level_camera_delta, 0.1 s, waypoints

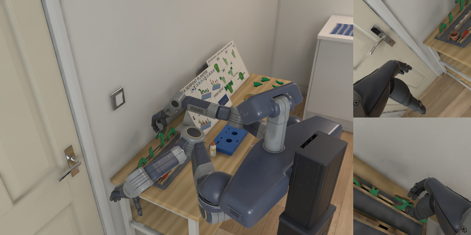R -138 1003 1411, 1 100 -1, -85 1 52, 22, tips 15 28 124, 24 65 125, 6 65 125, -10 41 66, -21 39 59. L -224 940 852, 0 100 0, 69 0 -73, 96, tips 15 12 123, 21 -106 124, 4 -106 125, -13 -107 122, -28 -104 102. Base. Camera 1891, -3 55 84, 100 5 0

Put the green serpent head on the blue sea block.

R500516501501500500499t500500500i500500500m500500500r500499500l500500501 L501500500500500500500 B500501500
